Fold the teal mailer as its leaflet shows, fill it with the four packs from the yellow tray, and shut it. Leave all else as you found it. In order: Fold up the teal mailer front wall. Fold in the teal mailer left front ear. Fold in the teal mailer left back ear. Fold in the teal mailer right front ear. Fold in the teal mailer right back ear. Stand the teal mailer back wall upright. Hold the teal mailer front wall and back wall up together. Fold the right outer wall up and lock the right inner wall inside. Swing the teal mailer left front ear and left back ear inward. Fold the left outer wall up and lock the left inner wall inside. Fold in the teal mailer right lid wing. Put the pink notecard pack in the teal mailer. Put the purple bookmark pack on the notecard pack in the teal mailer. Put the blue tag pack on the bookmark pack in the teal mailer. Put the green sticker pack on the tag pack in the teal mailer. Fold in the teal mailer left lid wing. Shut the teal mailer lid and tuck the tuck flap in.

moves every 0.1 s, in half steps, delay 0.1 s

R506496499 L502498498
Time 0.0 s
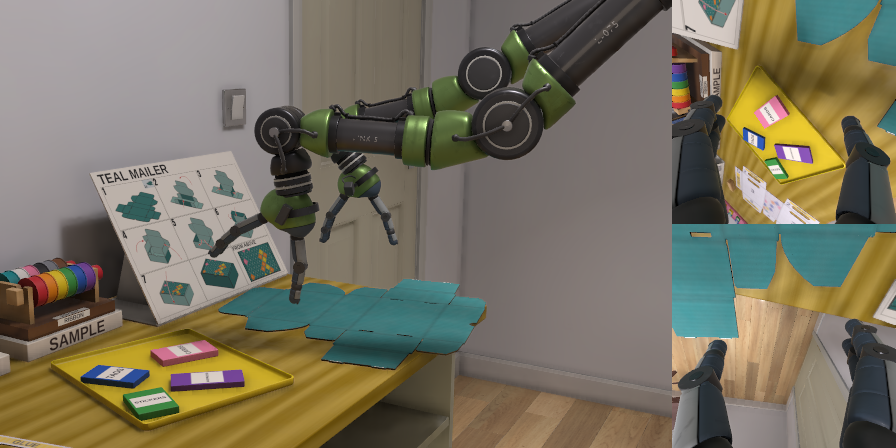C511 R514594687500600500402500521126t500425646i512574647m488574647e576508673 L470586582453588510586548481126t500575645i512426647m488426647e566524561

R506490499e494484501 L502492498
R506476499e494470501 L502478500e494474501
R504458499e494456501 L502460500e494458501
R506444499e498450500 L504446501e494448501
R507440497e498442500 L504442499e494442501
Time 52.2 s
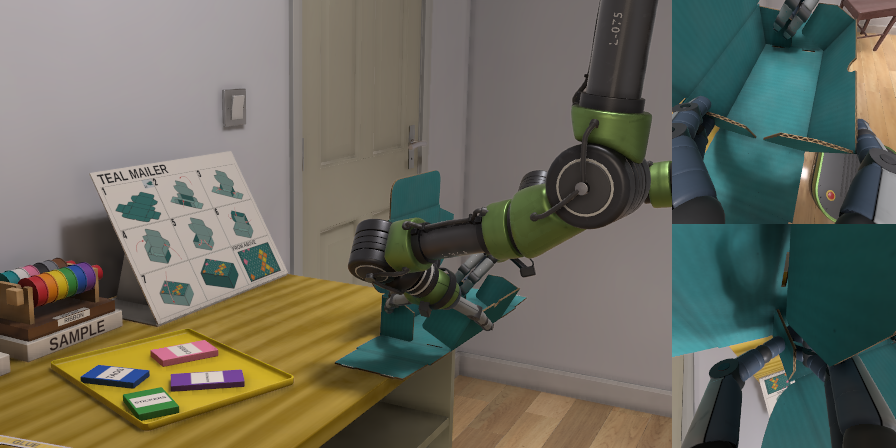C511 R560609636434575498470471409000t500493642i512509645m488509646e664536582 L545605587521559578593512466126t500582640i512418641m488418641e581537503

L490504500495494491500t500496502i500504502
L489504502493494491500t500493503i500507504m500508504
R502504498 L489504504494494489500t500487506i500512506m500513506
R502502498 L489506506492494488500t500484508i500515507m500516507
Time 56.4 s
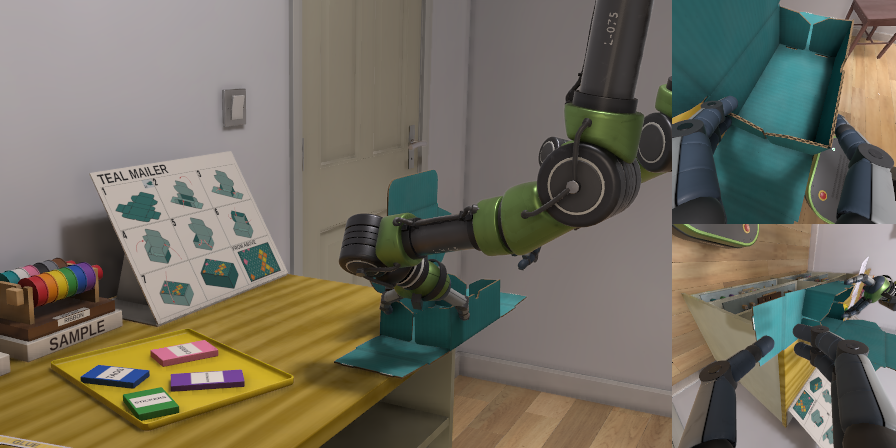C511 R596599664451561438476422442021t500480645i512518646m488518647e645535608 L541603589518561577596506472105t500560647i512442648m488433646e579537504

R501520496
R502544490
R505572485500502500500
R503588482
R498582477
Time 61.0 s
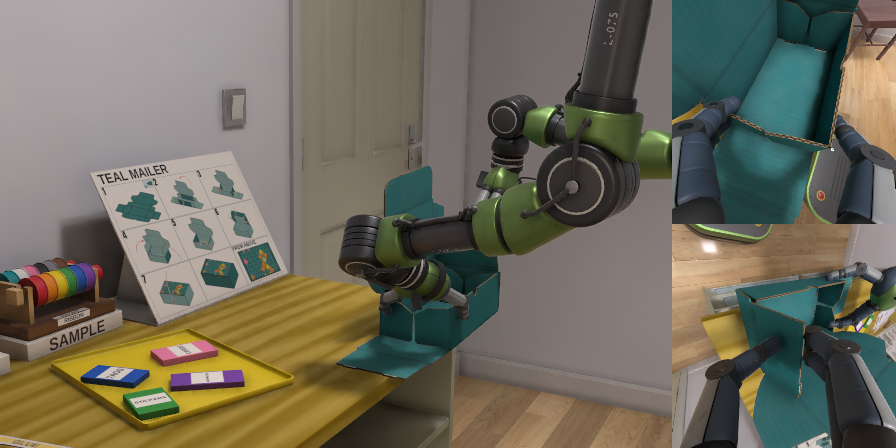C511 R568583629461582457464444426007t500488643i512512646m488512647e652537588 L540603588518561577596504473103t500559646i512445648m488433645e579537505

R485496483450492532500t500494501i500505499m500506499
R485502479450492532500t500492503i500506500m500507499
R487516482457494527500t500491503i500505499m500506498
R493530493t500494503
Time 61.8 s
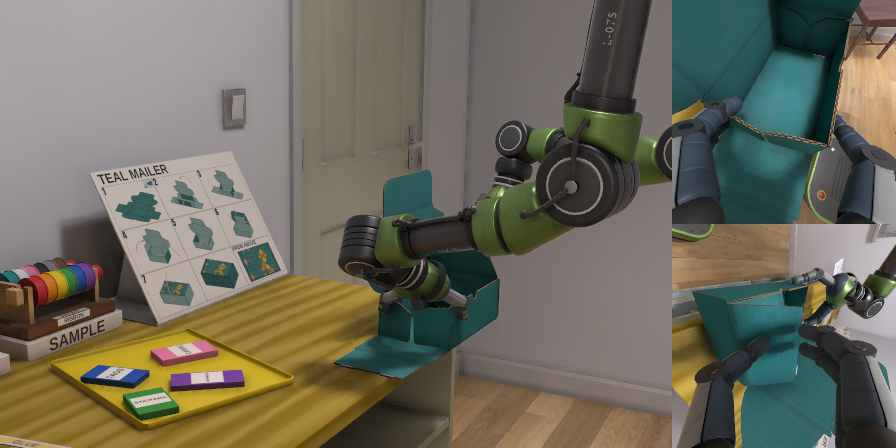C511 R566587627451555433481418446031t500476645i512524646m488524646e649537592 L540604589518561577596505473101t500558646i512447647m488432644e579537505

R502526511514502490500t500486500i500505500m500505500 Lt500495501i500501500m500516503
R501522508514502490500t500488500 Lt500497501i500499500m500515503
R499522508513502492500t500489500i500507500m500506500 Lt500498501m500514503
R501522506t500496500 Lt500498500i500498500m500513503
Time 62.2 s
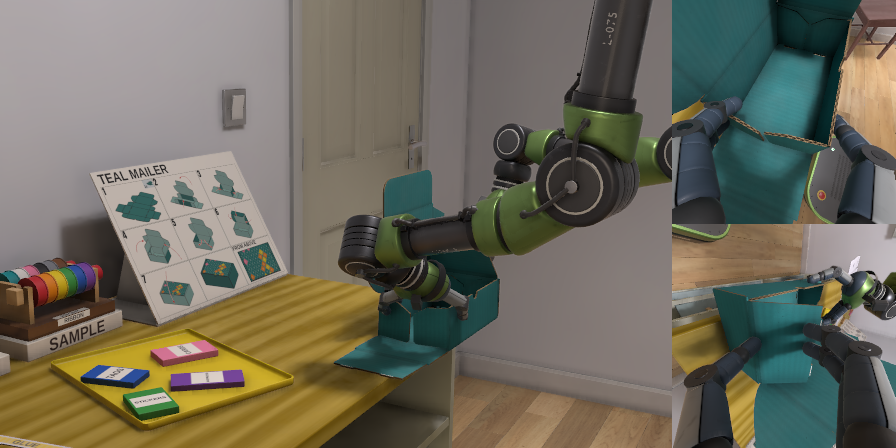C511 R567590629453563438477423440049t500463645i512530646m488529646e649537592 L540604589518561577596505473103t500559646i512447647m488432644e579537505

R501520504509502497500i500508500m500507500 Lt500498500
R502520502507502497500i500506500 Lt500496500i500500501m500514503
R498520498511502494500t500502500i500504500 Li500499500
R497520491522504488500 Lt500497501m500513503
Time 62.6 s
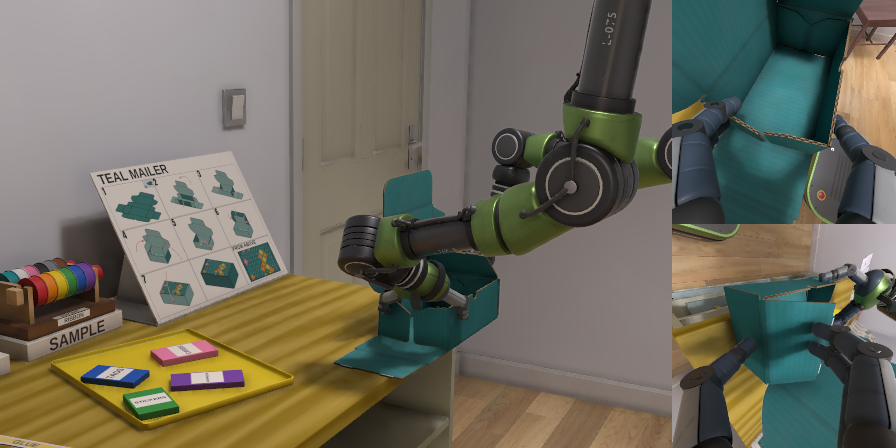C511 R567594630454566441475426437059t500461645i512540646m488535646e649537591 L540604589519561577596505473103t500559646i512446647m488432644e579537505

R494518485534506481500i500499500 Lt500498501
R493518481544508477500i500496500 Lt500499501i500498500m500512503
R493520481551508476500t500503500m500498500 Lt500497500i500499500m500513503
R495520483553510474500i500495500 Lt500494500i500502500m500516503
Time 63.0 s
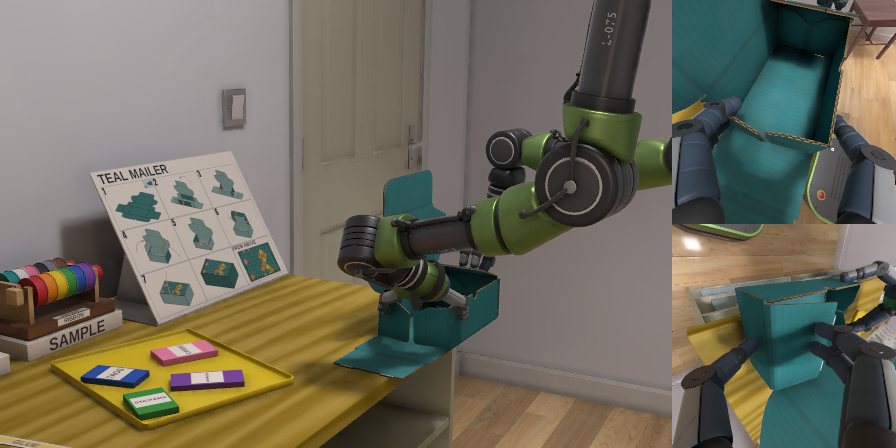C511 R566597628460580455466442426059t500463645i512541646m488536646e651537589 L540604589519561577596505473104t500560646i512446647m488432644e579537505

R496524487553510474500t500504500i500495500m500496500 Lt500490500i500505500m500519503
R496528489551510472500t500503500i500495500 Lt500491501i500504500m500518503
R497532493545508473500t500505500i500495500m500495500 Lt500494501i500501500m500516503
R501534496535506475500t500501500i500499501m500499500 Lt500496501i500500501m500515503
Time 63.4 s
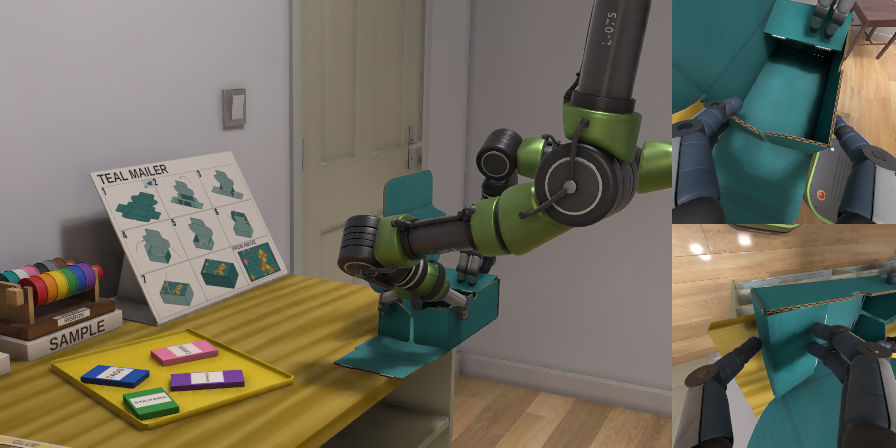C511 R566601627471594482455471416051t500467646i512536646m488532647e653537588 L540604589519561577596505473102t500558646i512447647m488432644e579537505

R502532500526504480500t500503499i500498500m500498499 Lt500498501i500499500m500514503
R503530505515502484500t500504499i500497500m500498499 Li500499500m500513503
R505526507t500505499i500495500m500496500 Lt500499500i500498500
R507524509501500494500t500504499i500496500m500496500 Lt500498500i500499500
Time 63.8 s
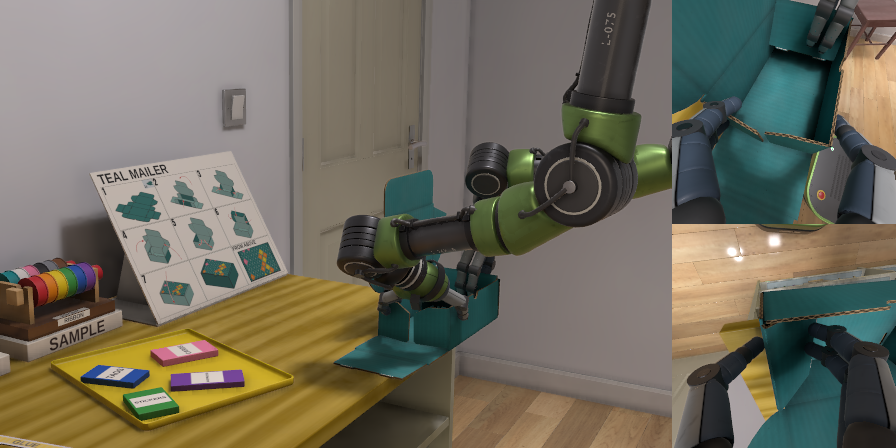C511 R566606627481598496451487414044t500471645i512534646m488530646e650537589 L540604589519561577596504473104t500560646i512446647m488432644e579537505

R507520507496500497500t500504500i500496500m500496500 Lt500496500m500514503
R505516507492500497500t500504500i500497500m500496500 Li500501500
R503512505493500495500i500497500 Lt500497501i500499500
R503508505491500494500t500503500i500497500m500496500 Lt500498501m500513503
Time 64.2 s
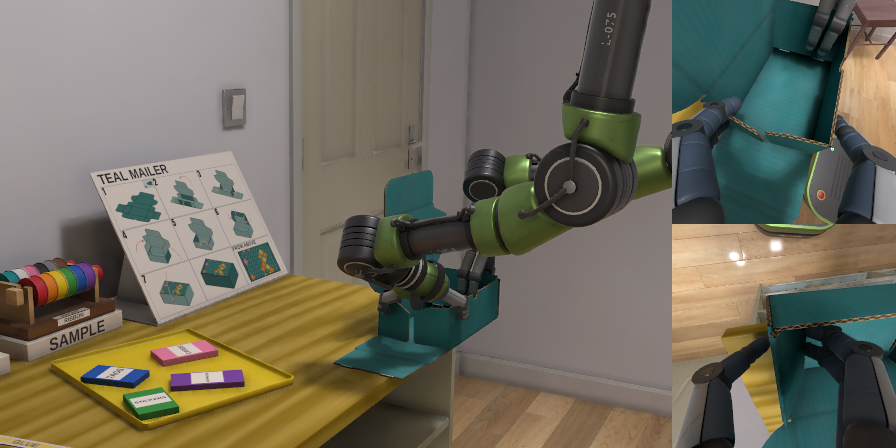C511 R567609628484598494451487414035t500476644i512529646m488526646e648537590 L540604589519561577596505473103t500559645i512446647m488432644e579537505

R501506504493500495500t500503500i500497500m500496500 Li500498500
R502506502493500495500t500504499i500496499m500495500 Lt500499500m500512503
R502504502t500504499i500495499m500495500 Lt500496500i500500501m500514503
Rt500505499i500495499m500494499 Lt500494500i500501500m500515503
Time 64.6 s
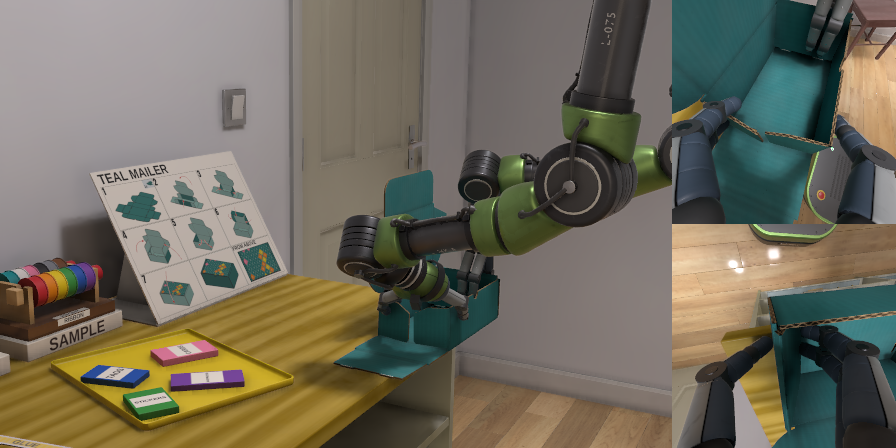C511 R567610629487599490450485415027t500480644i512526646m488523646e646537591 L540604589519561577596504473104t500560646i512446647m488432644e578537505

R502502500498500498500t500505499i500496499m500494499 Lt500494501
Ri500496500m500494499 Lt500496501m500514503
Rt500504499m500494499 Lt500497501i500499500
Rm500494499 Lt500498500m500513503
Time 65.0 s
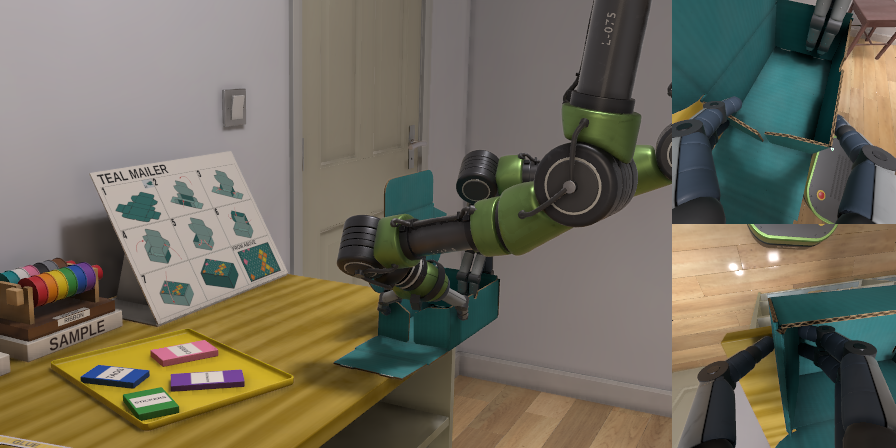C511 R567610629488599489450484415023t500482644i512523646m488521646e645537591 L540604589519561577596504473103t500559646i512446647m488432644e579537505

Rt500505499i500496499m500494499 Lt500499500i500498500m500512503
Rm500494499
Li500498500
Rt500505499m500493499
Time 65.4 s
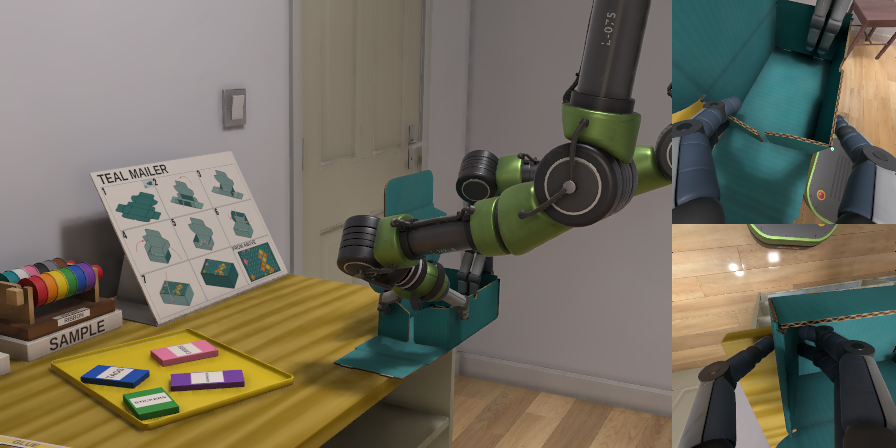C511 R567610629488599489450484415022t500482644i512522646m488520646e645537591 L540604589519561577596504473104t500560645i512446647m488432644e579537505

Rt500508498i500494499m500491498 Lt500499501i500497500
Rt500513495i500490497m500487496 Lm500511503
Rt500514495i500490497m500487496 Lt500499500
R502500500493500505500t500515494i500489497m500486496 Lt500496500i500501500m500514503
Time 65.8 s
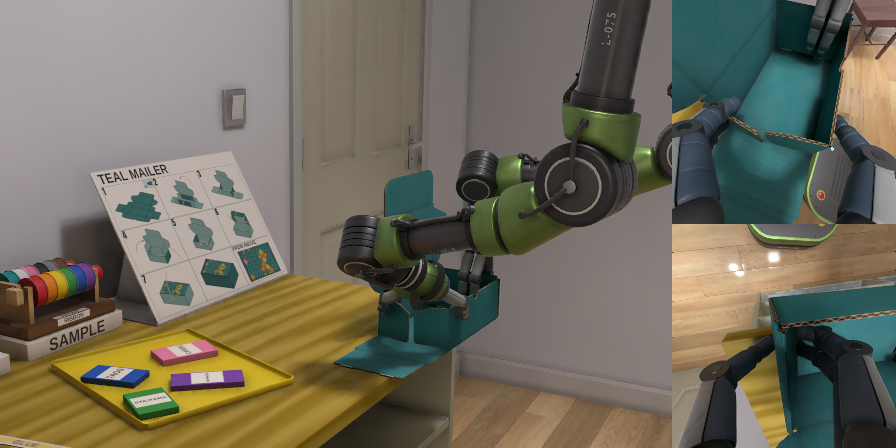C511 R567610629488599489450485415019t500483644i512520646m488519646e645537591 L540604589519561577596504473105t500560646i512446647m488431644e579537505

R502498500486500510500t500515494 Lt500492500i500503500m500517503
R504498503480500513500t500516493i500489496m500485495 Lt500490501i500505500m500519503
R504498503477500514500t500516493i500488495 Lt500493501i500502500m500517503
R504498503475500516500t500516493i500487495m500484493 Lt500496501i500500501m500515503
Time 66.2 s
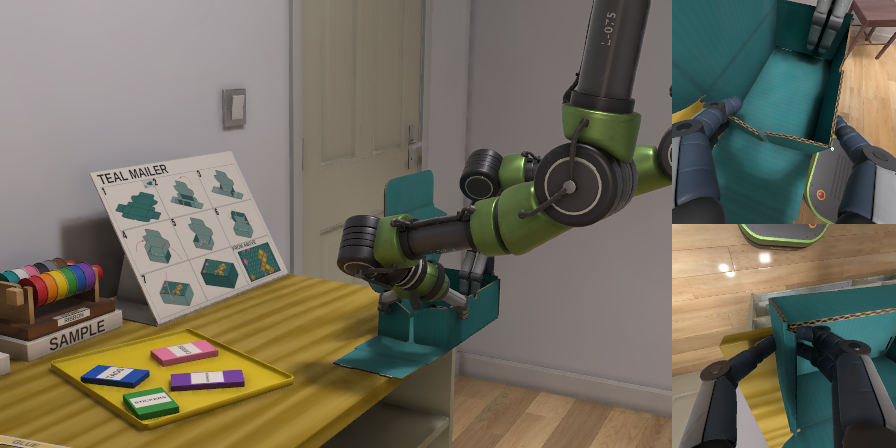C511 R567611629483597482451476416017t500485643i512519646m488518646e646537591 L540604589519561577596504472102t500559645i512447647m488432644e579537505

R502498502475500516500t500516494m500483493 Lt500497501i500499500m500514503
R502498502473500518500i500486494m500482492 Lt500498501i500499500m500513503
R502498502473500518500t500516494i500485494m500481492 Lt500498501i500498500
R502498500475500516500t500516493i500484493m500480491 Lt500499500m500512503
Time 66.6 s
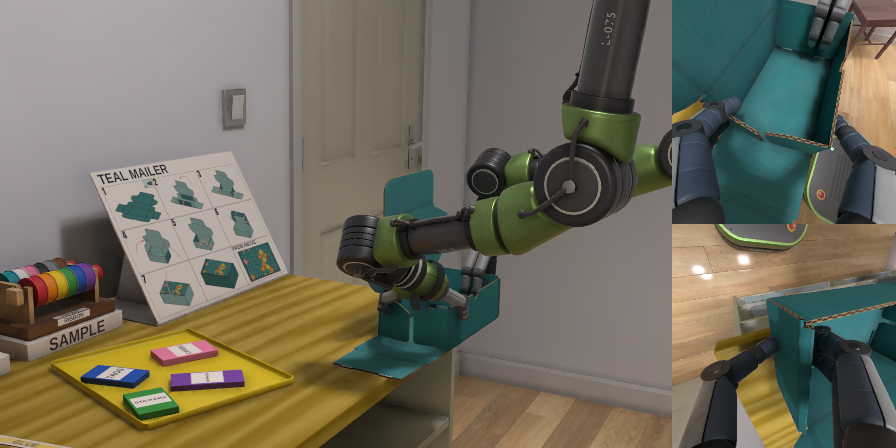C511 R568611629476592469454461420015t500487642i512519646m488518647e647537591 L540604589519561577596504472104t500560646i512446647m488432644e578537505

R502498500477500514500
R500498498493500505500t500516494i500482493m500478490
R499496496511502494500i500481492m500477489
R497496493525502484500 Li500498500
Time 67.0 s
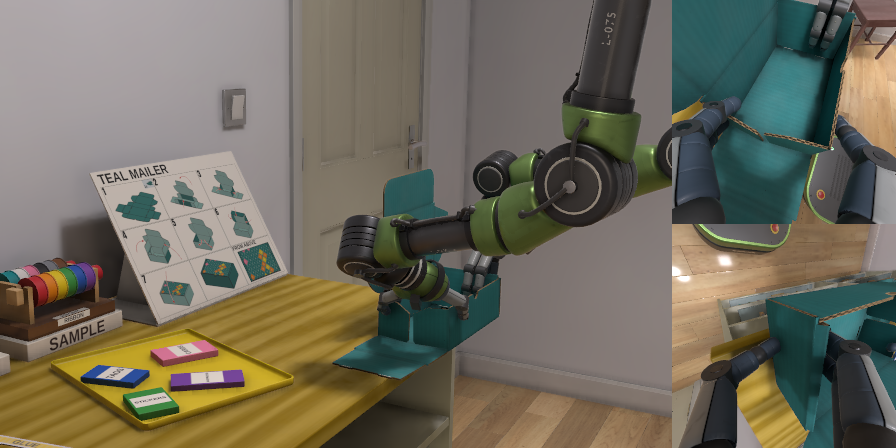C511 R568611629471588462456452424014t500489641i512520646m488519647e647537591 L540604588519561577596504473104t500560645i512446647m488431644e578537505

R495496493534502479500t500516493i500480490m500475488
R495498493536502478500
R495498495534502479500t500518492i500481492m500477489 Lt500499501
R496498497525502486500
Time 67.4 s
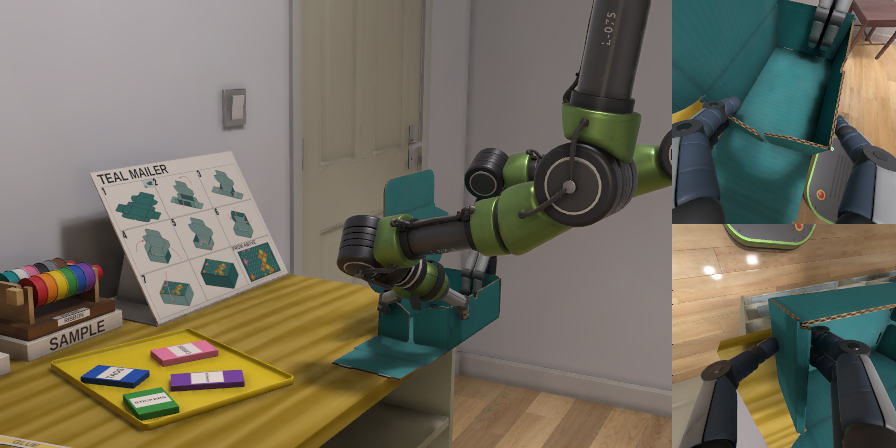C511 R568611629481596478451472418013t500487642i512517645m488516646e647537591 L540604589519561577596504473105t500560645i512446647m488431644e578537505

hold
Rt500520491i500484494 Lt500496500i500499500m500513503
Lt500492500i500503500m500516503
Lt500489501i500505501m500519504
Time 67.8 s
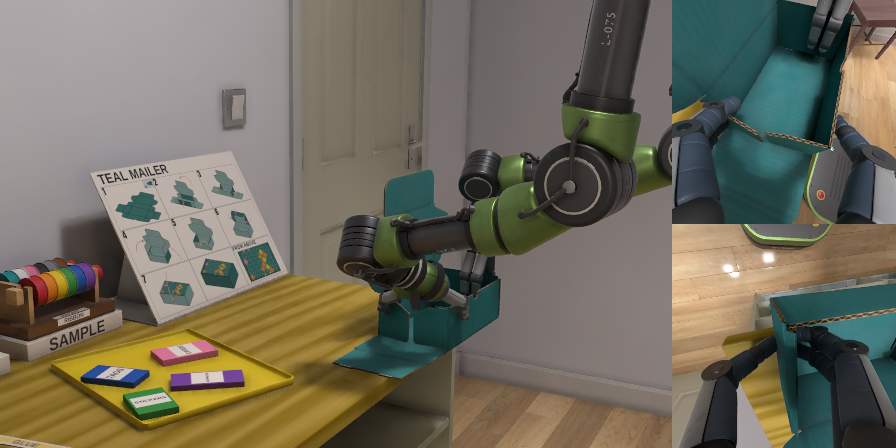C511 R567611629486598486449481416013t500486643i512516645m488515645e646537591 L540604589519561577596504473104t500560646i512446647m488431644e578537505

Lt500492501i500503500m500517503
Lt500495501i500501500m500516503
Lt500497501i500499500m500515503
R502498498 Lt500498501m500514503
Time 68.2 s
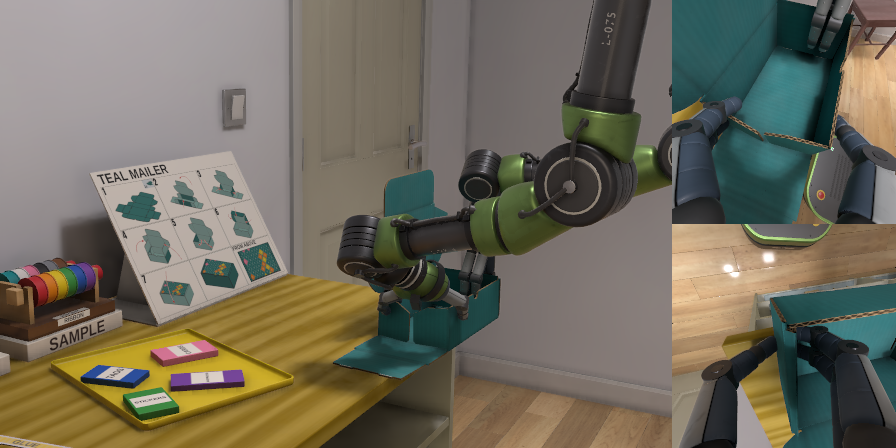C511 R567611629486598486449481416012t500486643i512516645m488515645e646537591 L540604589519561577596504473103t500559645i512447647m488432644e578537505

Li500498500m500513503
Lt500498500
Lm500512503
hold
Lt500499500i500498500
hold
Rt500523488i500483492m500477489
Rt500525487i500481491m500475488
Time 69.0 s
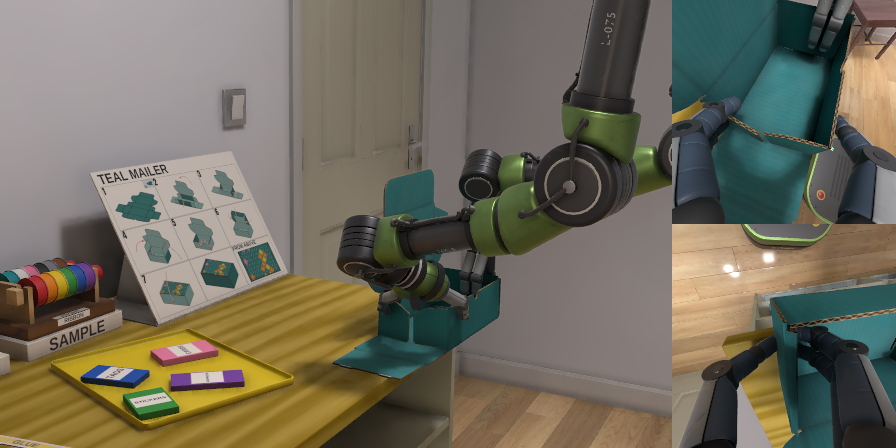C511 R568610629486598486449481416012t500486643i512516645m488515645e646537591 L540604589519561577596504473105t500560645i512446647m488432644e578537505

Li500497500
Ri500481492 Lm500511503
Rt500523489i500482493m500477489
hold
Rt500511496i500491497m500488496
Rt500500499i500500499m500499500
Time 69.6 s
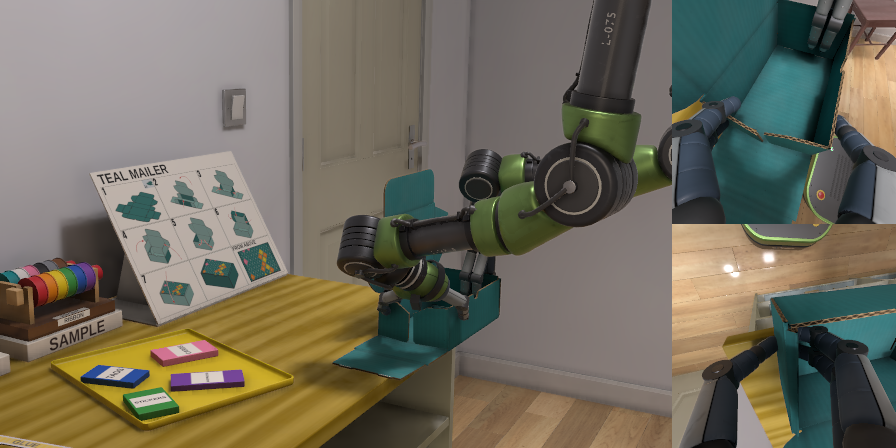C511 R568610629486598486449481416012t500487643i512516645m488515645e646537591 L540604589519561577596504473105t500560645i512445647m488431644e579537505

Rt500499500i500501500m500501500
Rt500499499i500501499m500501499
Rm500500499
hold
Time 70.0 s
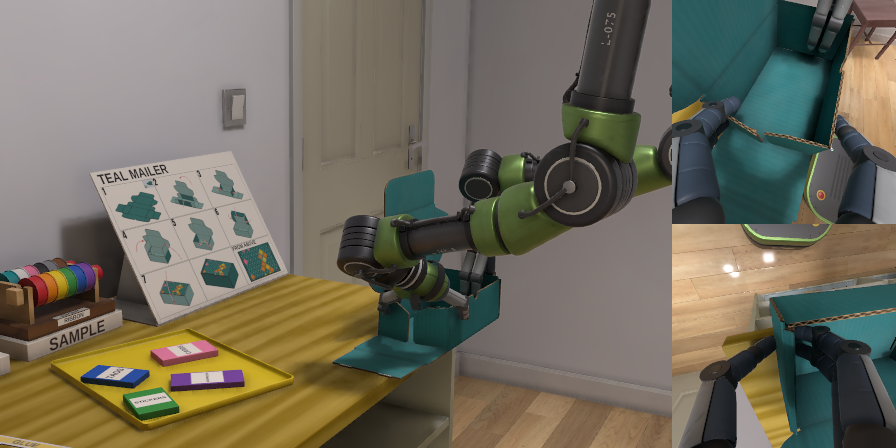C511 R568610629486598486449481416018t500484643i512519645m488518646e646537591 L540604589519561577596504472105t500560645i512445647m488431644e579537505

R500500498505500497500i500499500
R499500496511502494500
R497500493513502492500t500505499i500496499m500494498
Rt500516494i500487496m500485495
